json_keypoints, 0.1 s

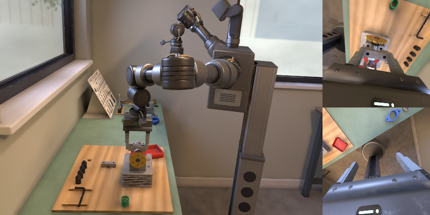R 352 -159 1272, 0 0 -100, 0 -100 0, 110. L 379 451 1045, 0 0 -100, 96 27 0, 65. Base. Camera 92 1431 1533, 19 -93 -30, -97 -22 6
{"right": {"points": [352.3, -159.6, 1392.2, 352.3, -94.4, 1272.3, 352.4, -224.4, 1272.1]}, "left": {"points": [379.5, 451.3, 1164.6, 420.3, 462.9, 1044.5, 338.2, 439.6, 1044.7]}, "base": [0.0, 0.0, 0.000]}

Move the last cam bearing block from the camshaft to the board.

{"right": {"points": [352.1, -159.8, 1392.2, 352.2, -94.5, 1272.4, 352.3, -224.5, 1272.1]}, "left": {"points": [421.5, 467.3, 1184.4, 456.4, 477.4, 1064.3, 385.8, 457.3, 1064.5]}, "base": [-0.1, 0.0, 0.000]}
